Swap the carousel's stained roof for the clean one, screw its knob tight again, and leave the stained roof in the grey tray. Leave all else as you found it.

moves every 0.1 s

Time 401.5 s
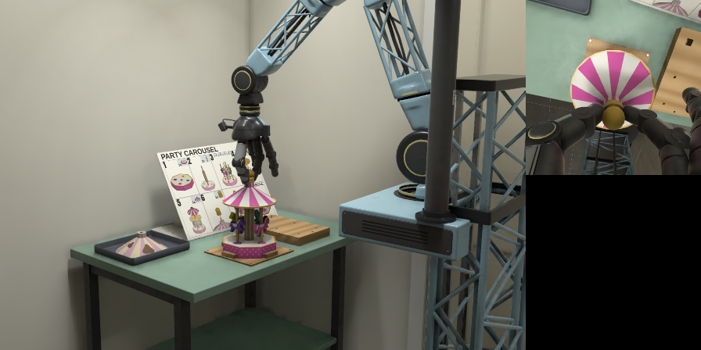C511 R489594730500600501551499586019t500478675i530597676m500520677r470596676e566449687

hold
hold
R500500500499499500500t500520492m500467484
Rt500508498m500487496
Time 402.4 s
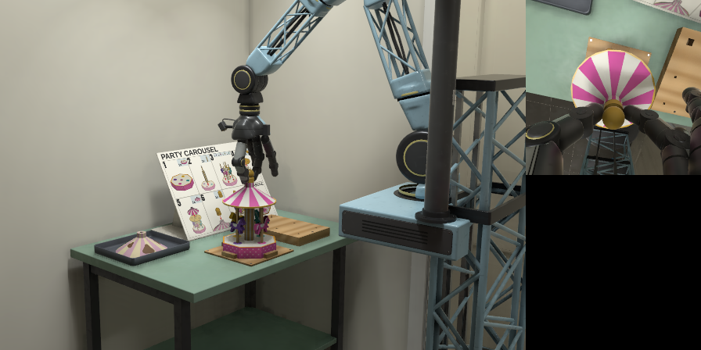C511 R489593730500600500551500586024t500475675i530597676m500523678r470596676e566449688

R500497500t500493500i500508496m500507499r500508496
R500493500t500487501i500516491m500512500r500516491
R500488500t500486501i500520487m500513500r500521487
R501481500t500486501i500516488m500512501r500518487
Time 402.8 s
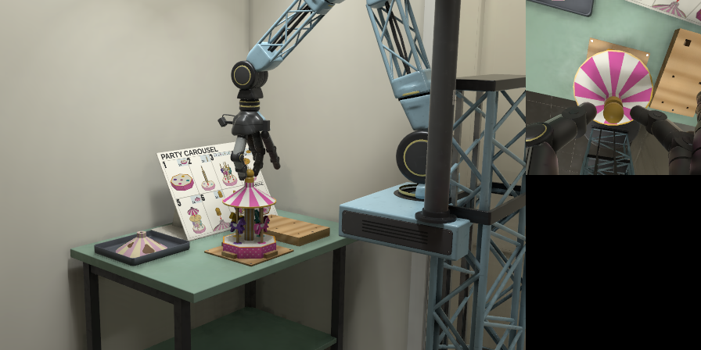C511 R489590730500600500551500586048t500464675i530613667m500535678r470614666e568448687

R501475500t500491501i500512490
R500467500t500495500i500509493r500508493
R500461500i500506495
R500464500r500504497
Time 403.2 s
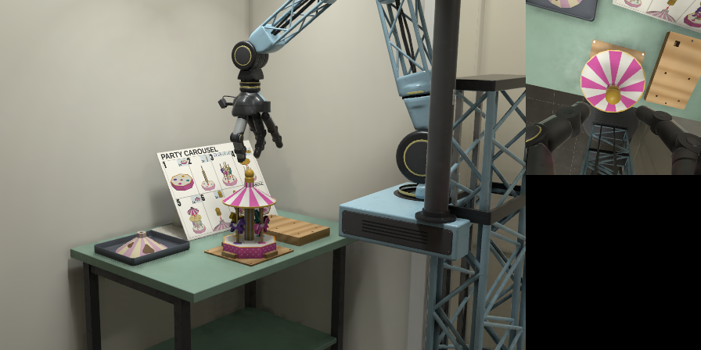C511 R489577730500600500551500586059t500457676i530624658m500540678r470623659e576445683

R500470500
R500479501
R500486501
R500493500
